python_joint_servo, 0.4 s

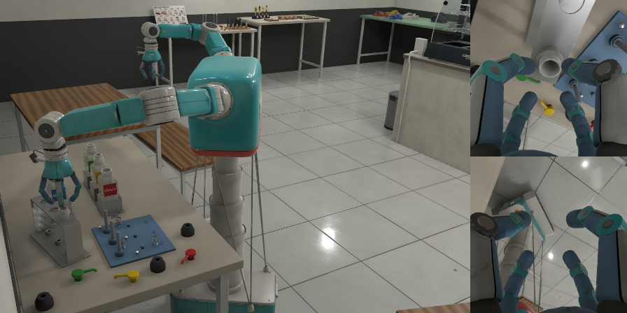R joints 84 94 -69 108 -72 94 13, 399 -423 297, -1 0 -100, -93 -36 1, 49, tips 0 -31 123, 31 0 123, 0 31 123, -31 0 123. L joints 77 97 -89 82 -73 77 -70, 409 611 192, 0 1 -100, 38 -93 -1, 39, tips 0 26 123, 26 0 124, 0 -27 123, -26 0 123. Torso joints 441. Base. Camera -155 1731 825, 7 -92 -39, -100 -8 2
right.servo_j([1.469, 1.639, -1.208, 1.887, -1.265, 1.649, 0.228])
right.gripper.move(0.049)
right.move_thumb(0.000, -0.031, 0.123)
right.move_index(0.031, 0.000, 0.123)
right.move_middle(0.000, 0.031, 0.123)
right.move_ring(-0.031, 0.000, 0.123)
left.servo_j([1.344, 1.697, -1.551, 1.427, -1.282, 1.340, -1.215])
left.gripper.move(0.039)
left.move_thumb(0.000, 0.026, 0.123)
left.move_index(0.026, 0.000, 0.124)
left.move_middle(0.000, -0.027, 0.123)
left.move_ring(-0.026, 0.000, 0.123)
torso.move(0.441)
base.move(0.000, 0.000, 0.000)

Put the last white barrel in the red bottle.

left.servo_j([1.330, 1.690, -1.554, 1.432, -1.283, 1.320, -1.209])
left.move_middle(0.000, -0.026, 0.123)
